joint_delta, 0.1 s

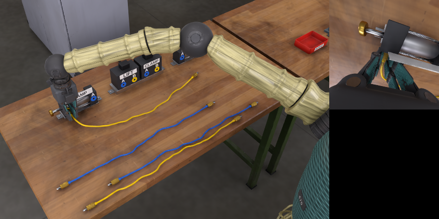R joints 114 25 33 49 -41 -75 58, 990 -397 50, -1 1 -100, -79 -61 0, 14. Torso joints 509. Camera 616 562 1069, 0 -69 -72, -100 -1 1

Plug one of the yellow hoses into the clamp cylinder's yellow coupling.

R500500500499501499499518
